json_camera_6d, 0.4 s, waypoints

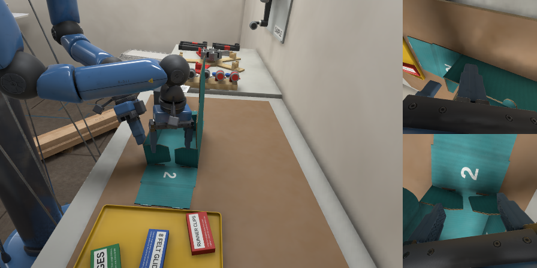R -88 32 728, -11 82 56, -95 8 -30, 88. L -185 19 782, 33 93 17, 12 -22 97, 0. Base. Camera 512, 5 -85 -53
{"right": {"position": [-0.088, 0.032, 0.728], "rotation": [0.290, 0.563, -0.774, -0.951, 0.079, -0.298], "gripper": 0.088}, "left": {"position": [-0.185, 0.019, 0.782], "rotation": [-0.936, 0.297, 0.188, 0.123, -0.223, 0.967], "gripper": 0.000}, "base": [0.000, 0.000, 0.000]}

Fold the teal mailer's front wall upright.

{"right": {"position": [-0.093, 0.032, 0.739], "rotation": [0.050, 0.579, -0.814, -0.973, -0.157, -0.171], "gripper": 0.088}, "left": {"position": [-0.183, 0.020, 0.784], "rotation": [-0.936, 0.299, 0.188, 0.123, -0.223, 0.967], "gripper": 0.000}, "base": [0.000, 0.000, 0.000]}
